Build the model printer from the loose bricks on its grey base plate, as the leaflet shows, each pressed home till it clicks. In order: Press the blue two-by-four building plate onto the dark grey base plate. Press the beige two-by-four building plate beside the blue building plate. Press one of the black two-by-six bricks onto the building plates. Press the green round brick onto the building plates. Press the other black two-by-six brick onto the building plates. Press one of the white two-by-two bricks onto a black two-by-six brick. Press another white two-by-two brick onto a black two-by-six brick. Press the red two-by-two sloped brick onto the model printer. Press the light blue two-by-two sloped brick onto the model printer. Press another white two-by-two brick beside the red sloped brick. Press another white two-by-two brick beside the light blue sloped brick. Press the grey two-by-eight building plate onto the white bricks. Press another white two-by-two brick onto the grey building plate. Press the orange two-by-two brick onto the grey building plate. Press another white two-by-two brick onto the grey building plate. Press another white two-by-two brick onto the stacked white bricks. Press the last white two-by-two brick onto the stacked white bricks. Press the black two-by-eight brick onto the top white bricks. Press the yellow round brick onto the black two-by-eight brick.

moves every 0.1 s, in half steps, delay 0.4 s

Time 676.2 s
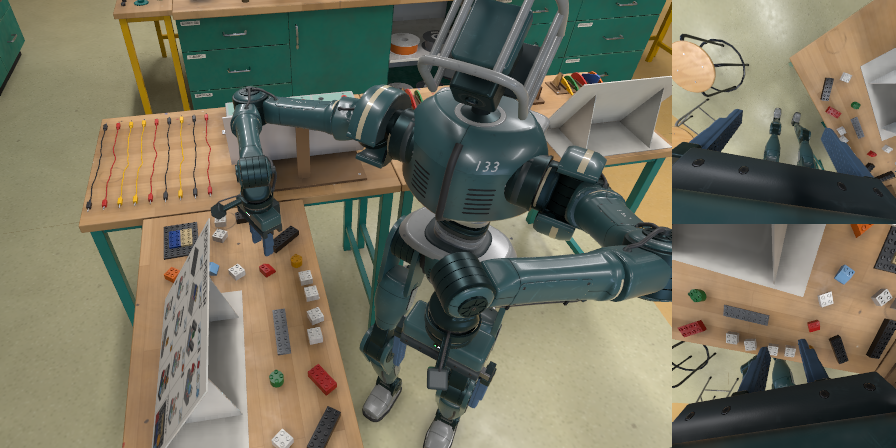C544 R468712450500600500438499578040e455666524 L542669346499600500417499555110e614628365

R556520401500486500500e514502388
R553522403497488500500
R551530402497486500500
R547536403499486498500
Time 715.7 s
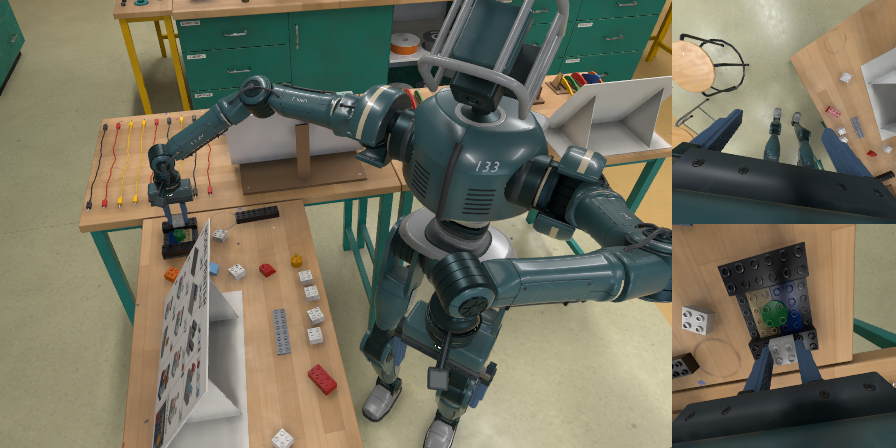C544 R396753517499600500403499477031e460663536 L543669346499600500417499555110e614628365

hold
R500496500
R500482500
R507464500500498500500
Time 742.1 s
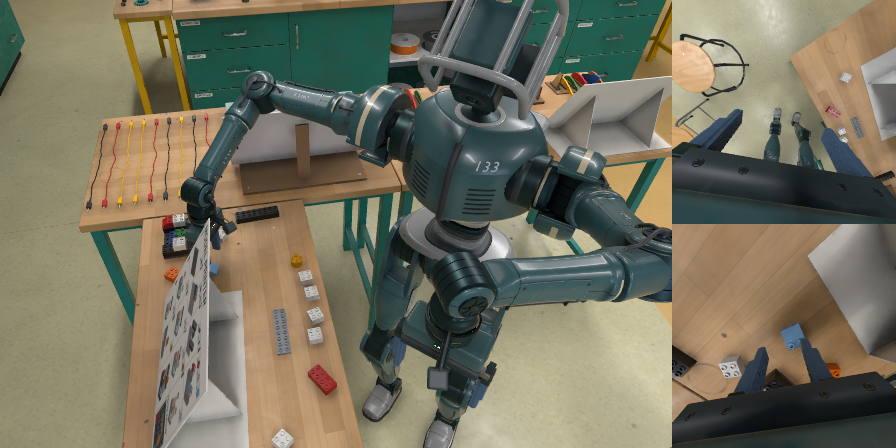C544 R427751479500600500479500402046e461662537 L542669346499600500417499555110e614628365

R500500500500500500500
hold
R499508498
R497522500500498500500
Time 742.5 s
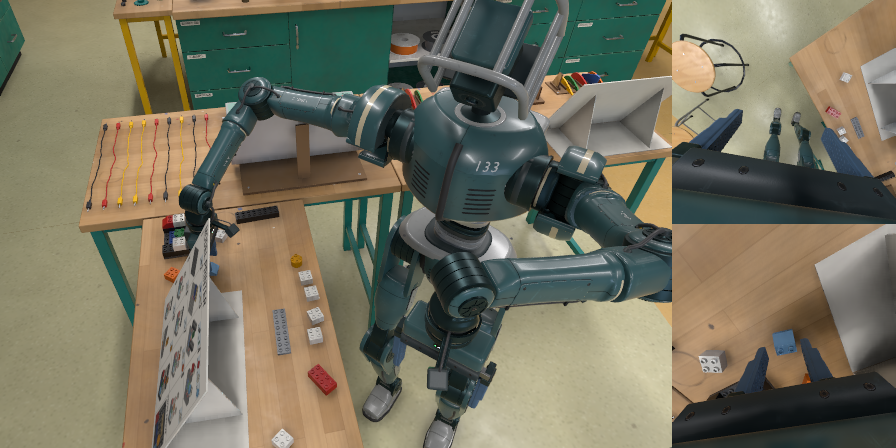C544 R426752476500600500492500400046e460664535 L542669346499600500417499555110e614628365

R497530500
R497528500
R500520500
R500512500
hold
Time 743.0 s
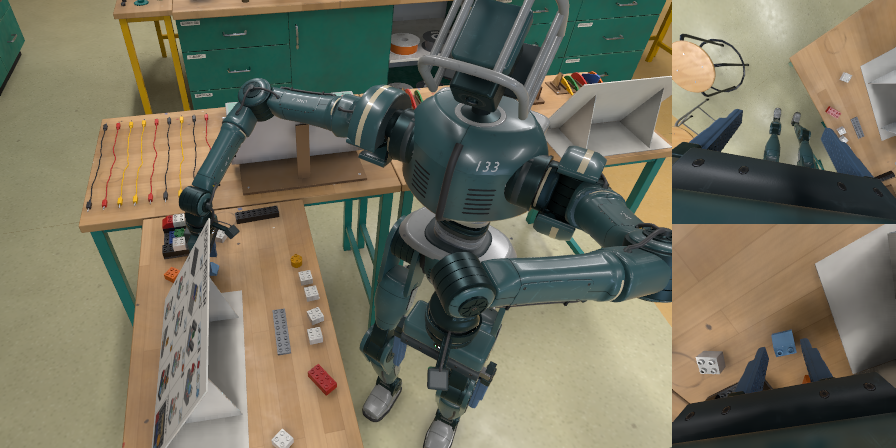C544 R426754476500600500493500400046e459664534 L543669346499600500417499555110e614628365

hold
R500500500500500500460
R500500500500500500460
R500500500500500500460
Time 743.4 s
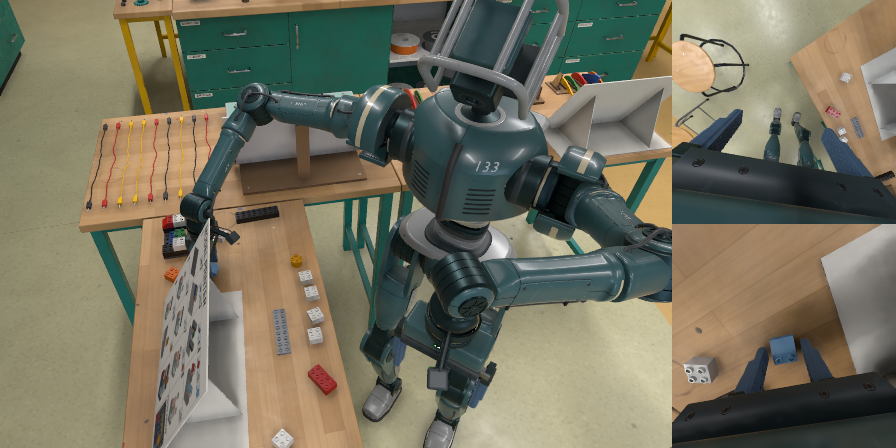C544 R426759476500600500494500400046e459666533 L542669346499600500417499555110e614628365

R500500500500500500467
hold
hold
hold
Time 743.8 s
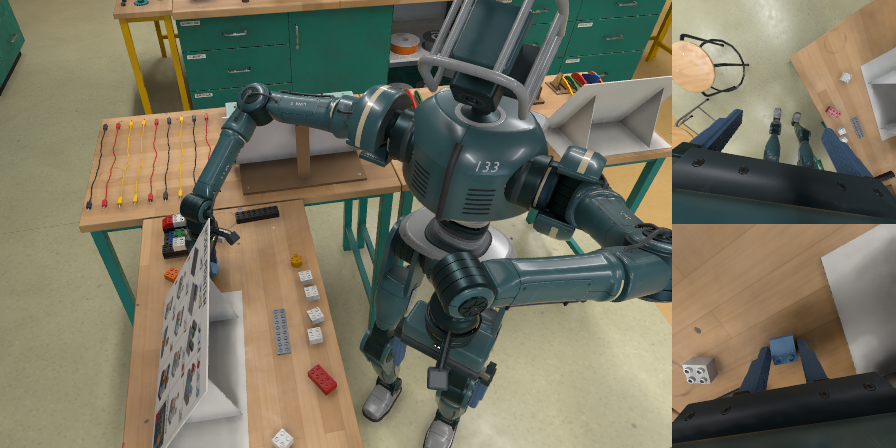C544 R426759476500600500494500400034e459666533 L542669346499600500417499555110e614628365

R502492506500506500500
R504486512500514500500
R504484519500524500500
R506486525500534500500
R504486529500538500500
R504486529500538500500
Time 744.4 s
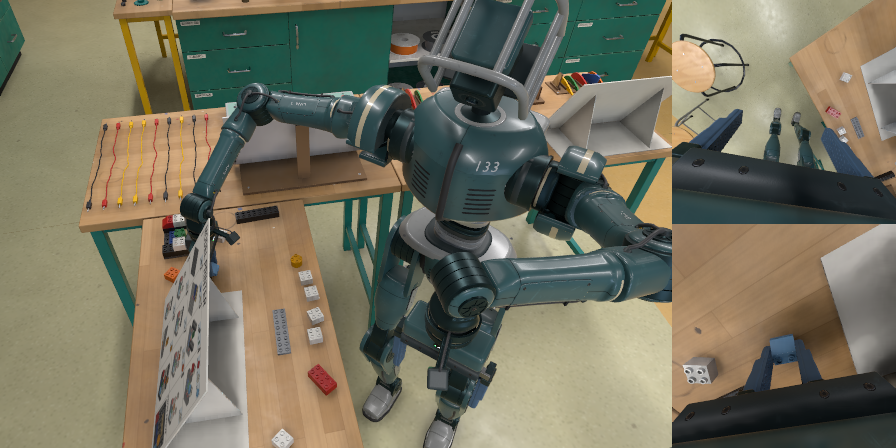C544 R426758477500600500492500400031e459666533 L542669346499600500417499555110e614628365

R504484529500538500500
R502484529500538500500
R499482528500538500500
R498482527500538500500
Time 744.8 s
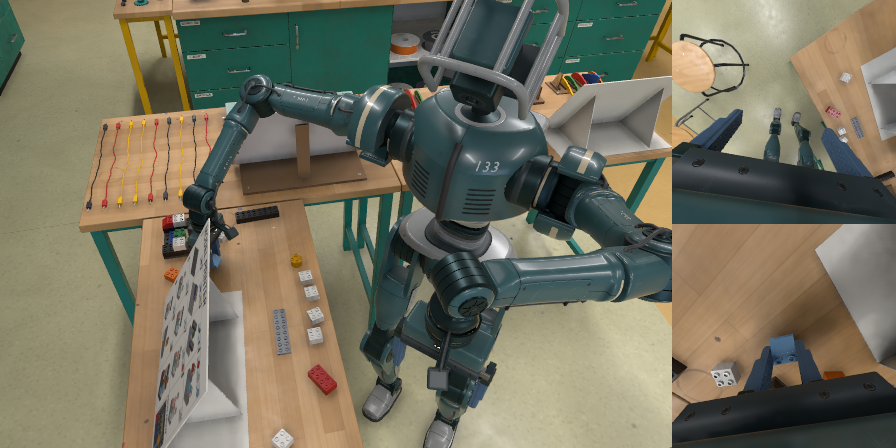C544 R427755482500600500470500405031e461662537 L542669346499600500417499555110e614628365

R496480528500540500500
R495480526500538500500
R494480525500538500500
R491480524500538500500
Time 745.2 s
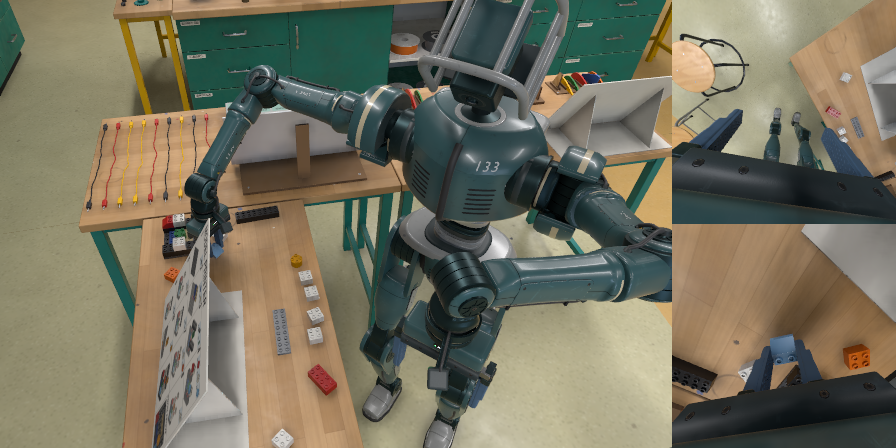C544 R427752488500600500445500416031e463658542 L542669346499600500417499555110e614628365

R490480523500538500500
R488478524500538500500
R487478522500538500500
R484478519500540500500
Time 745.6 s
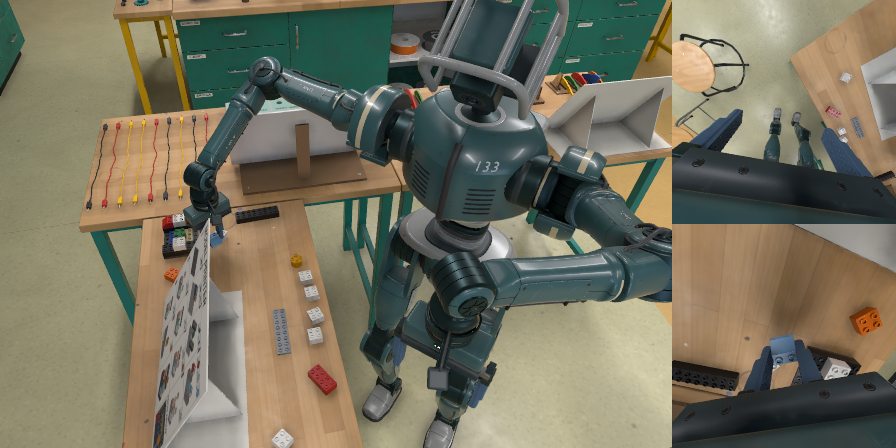C544 R426748493500600500424500435031e466654545 L542669346499600500417499555110e614628365

R483478518500540500500
R480480517500538500500
R479480516500538500500
R477480512500538500500
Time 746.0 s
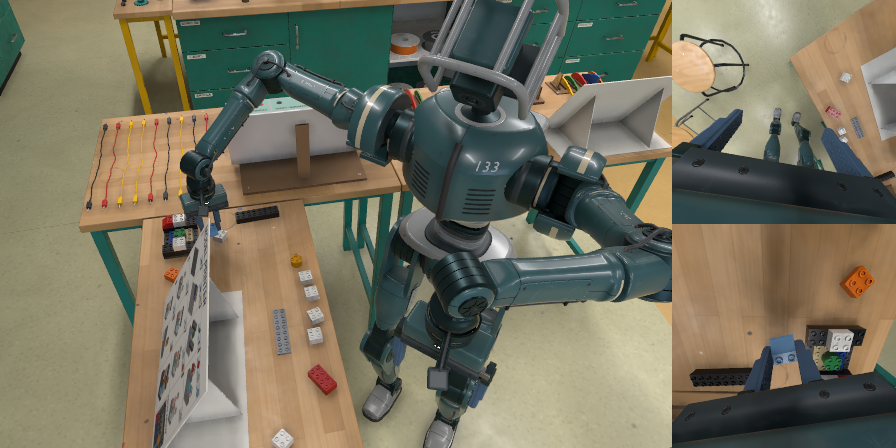C544 R424743498500600500409500459031e468652547 L542669346499600500417499555110e614628365

R476482511500538500500
R474484509500538500500e496512498
R470486507500538500500
R470488503500538500500
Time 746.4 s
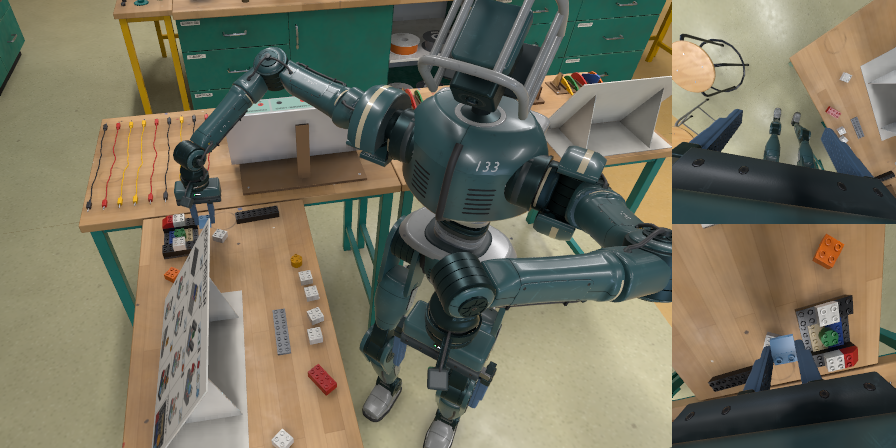C544 R420739502500600500401500487031e469650548 L542669346499600500417499555110e614628365

R469492498500538500500
R468496497500538500500
R468500494500538500500
R468502491500538500500
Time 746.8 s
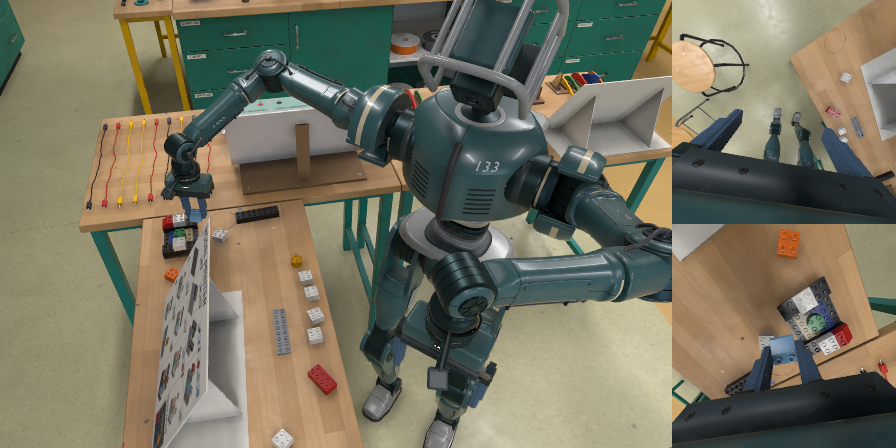C544 R414735504500600500401500515031e468652548 L542669346499600500417499555110e614628365

R472508489500538500500
R472510486501538502500
R475514484501538502500
R477516482500538500500
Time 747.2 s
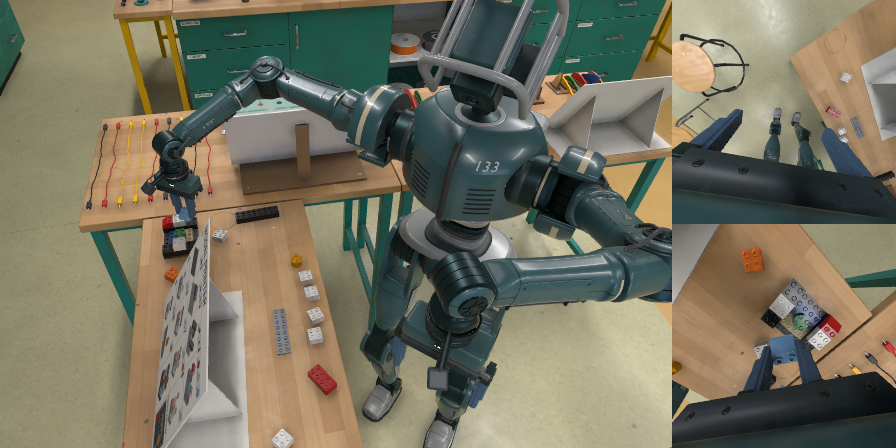C544 R407734503500600500409500542031e465655545 L542669346499600500417499555110e614628365

R478518481500540500500
R480518480500540500500
R481520482500538500500
R483522480500538500500
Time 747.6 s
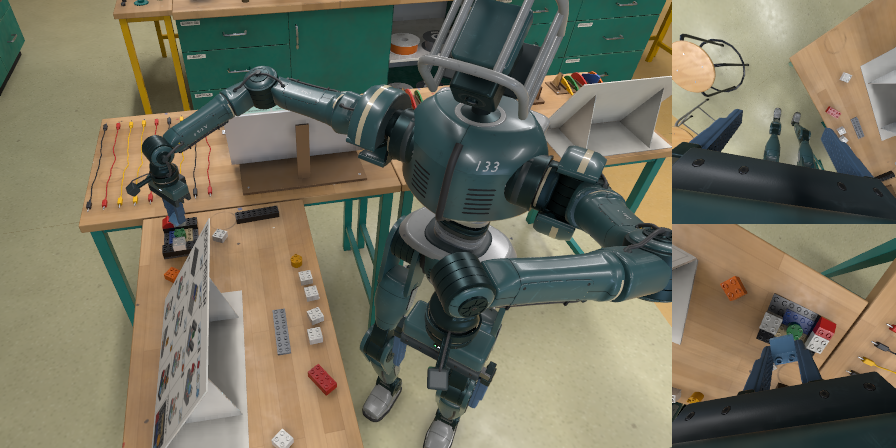C544 R401736500500600500425500566031e462659539 L542669346499600500417499555110e614628365

R486522481500538500500
R486522481500538500500
R488526484500534500500
R489530486500526500500
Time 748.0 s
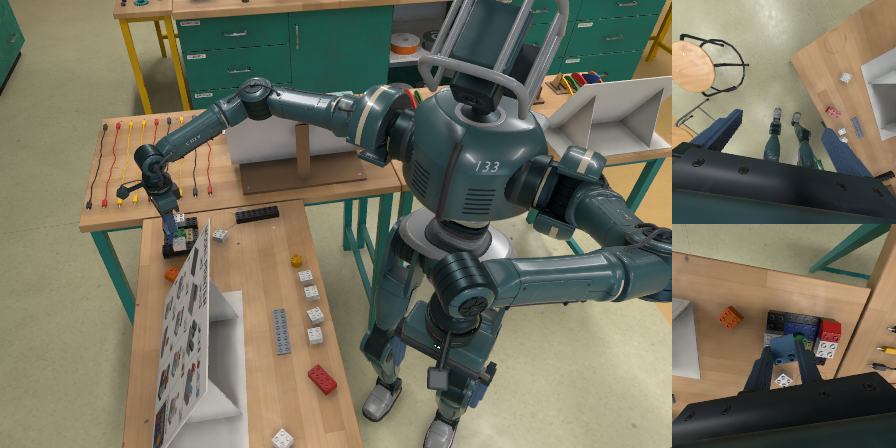C544 R397740496500600500446500584031e459664533 L542669346499600500417499555110e614628365

R494530492501516502500
R499528498
R500518500500500500500
R500506500
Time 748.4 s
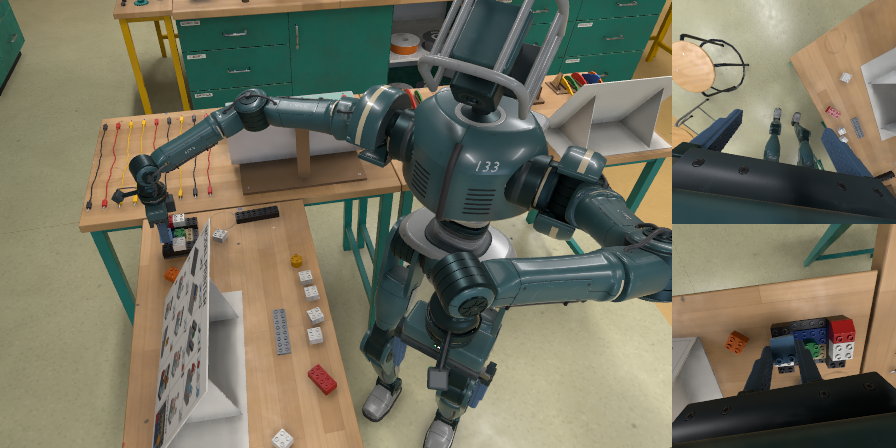C544 R394745492500600500471500596031e457668528 L542669346499600500417499555110e614628365

hold
hold
hold
hold
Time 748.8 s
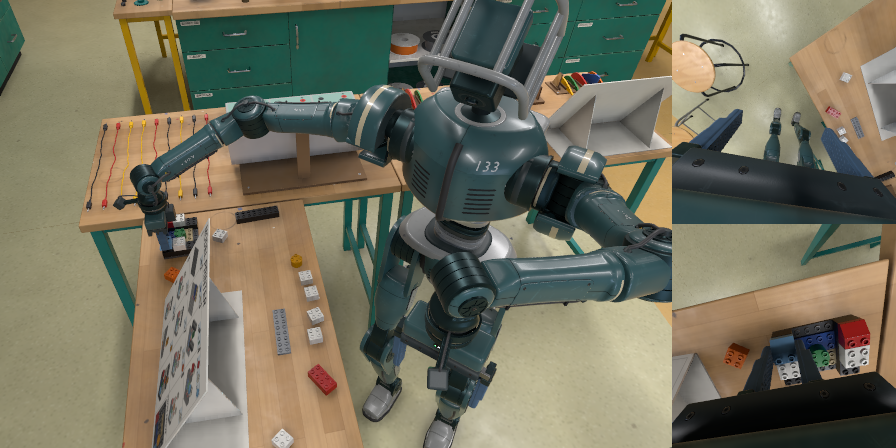C544 R393750491500600500478500597031e456671525 L542669346499600500417499555110e614628365

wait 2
R503502500
R506504501501500502500
R506506501
R503506500
R502504499
hold
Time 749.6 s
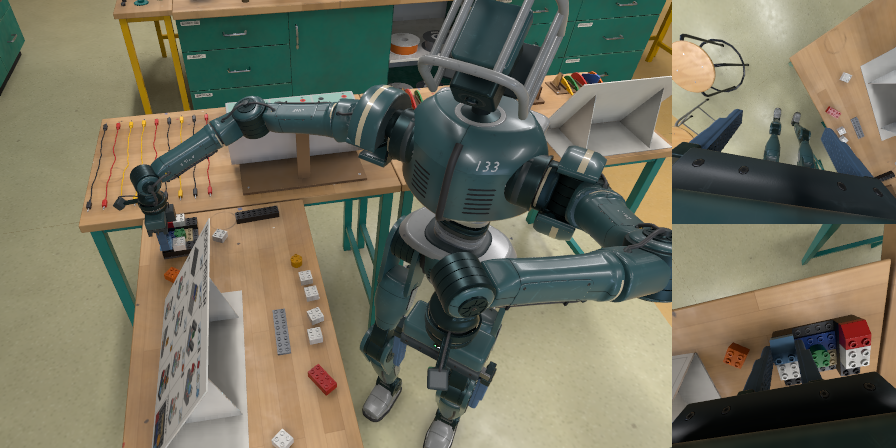C544 R393750491500600500478500597031e456671525 L542669346499600500417499555110e614628365

R500500500
R501502504
R500510503
R500516500
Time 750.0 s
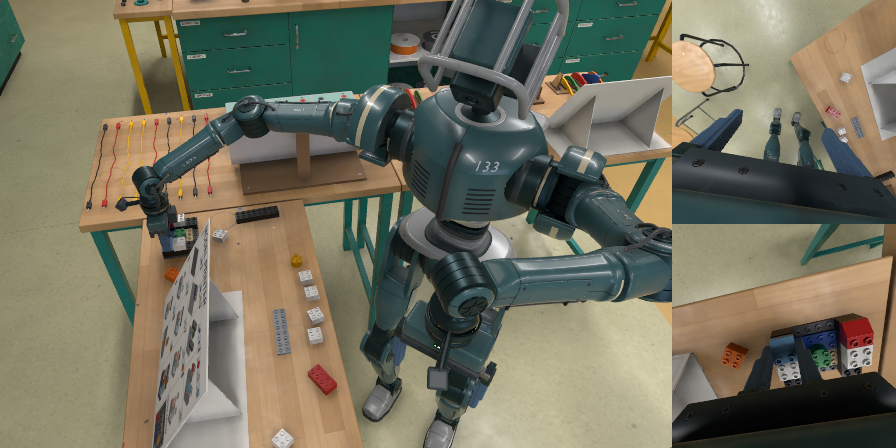C544 R394751491499600500477500597031e456671526 L542669346499600500417499555110e614628365

R499522498
R499528498
hold
R499522498
